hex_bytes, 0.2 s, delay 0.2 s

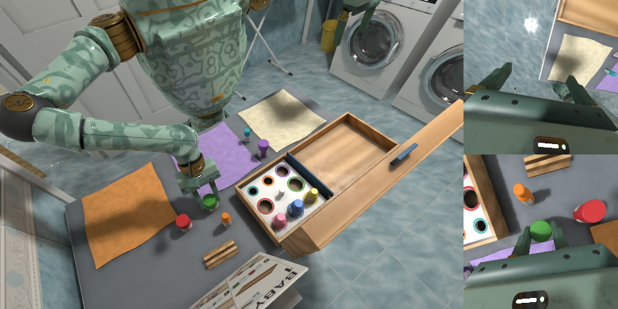R -114 577 255, 21 91 -36, -88 1 -48, 38. L 344 350 696, 0 100 0, -83 0 -56, 110. Base. Camera 1422, -7 81 58, 100 8 0

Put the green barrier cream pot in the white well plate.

8657FA732800800800BDF800800800800800800000800800800
